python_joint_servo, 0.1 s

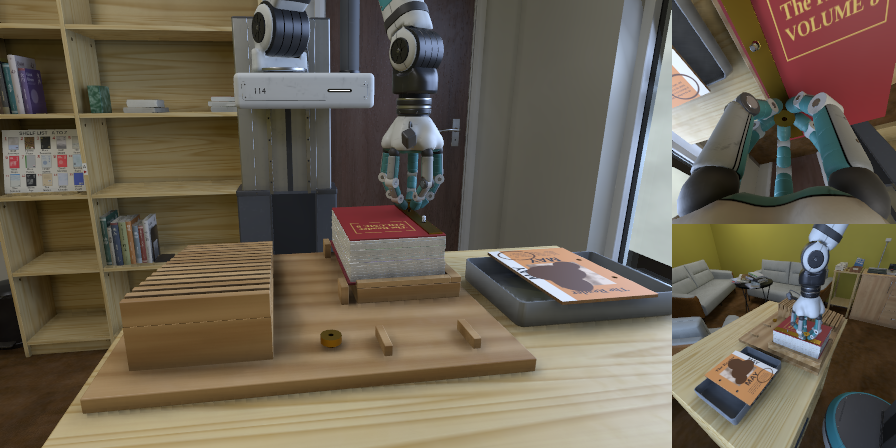R joints -29 38 116 0 26 -168, 462 228 137, 0 0 -100, -95 -30 0, 20, tips 0 -16 146, 17 -5 146, 11 15 146, -11 15 146, -17 -6 147. Torso joints 866. Base. Camera 1215 17 303, -96 10 -26, 10 99 -1
arm.servo_j([-0.514, 0.668, 2.022, -0.002, 0.454, -2.928])
arm.gripper.move(0.020)
arm.move_thumb(0.000, -0.016, 0.146)
arm.move_index(0.017, -0.005, 0.146)
arm.move_middle(0.011, 0.015, 0.146)
arm.move_ring(-0.011, 0.015, 0.146)
arm.move_little(-0.017, -0.006, 0.147)
torso.move(0.866)
base.move(0.000, 0.000, 0.000)

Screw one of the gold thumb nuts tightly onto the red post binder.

arm.servo_j([-0.514, 0.673, 2.024, -0.002, 0.445, -2.927])
arm.gripper.move(0.006)
arm.move_thumb(0.000, -0.005, 0.140)
arm.move_index(0.000, -0.003, 0.137)
arm.move_middle(0.000, 0.003, 0.137)
arm.move_ring(-0.002, 0.002, 0.137)
arm.move_little(-0.002, 0.001, 0.138)
